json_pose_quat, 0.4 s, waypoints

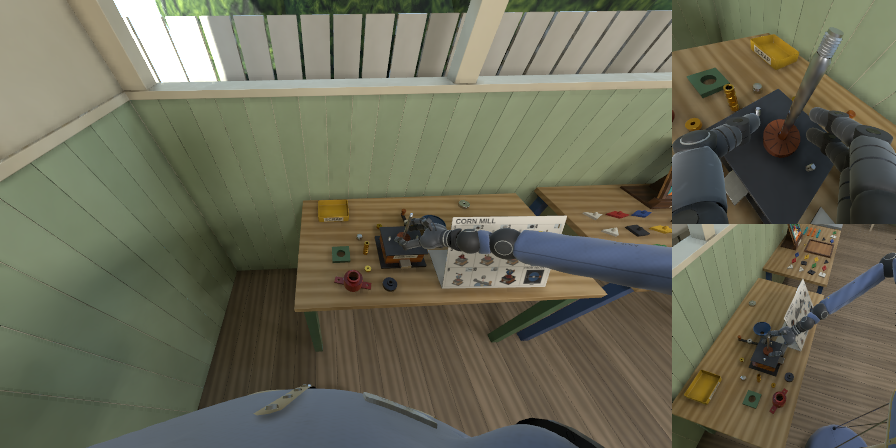R 764 -218 901, 57 58 -59, 78 -61 15, 64, tips 0 -44 177, 15 43 178, -15 42 178. Base. Camera 134 1 1616, 67 8 -74, 11 -99 -1
{"arm": {"position": [0.764, -0.218, 0.901], "rotation": [0.135, -0.785, -0.420, -0.434], "gripper": 0.064, "thumb": [0.000, -0.044, 0.177], "index": [0.015, 0.043, 0.178], "middle": [-0.015, 0.042, 0.178]}, "base": [0.000, 0.000, 0.000]}

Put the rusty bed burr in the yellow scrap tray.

{"arm": {"position": [0.763, -0.217, 0.875], "rotation": [0.134, -0.785, -0.419, -0.436], "middle": [-0.015, 0.043, 0.178]}}
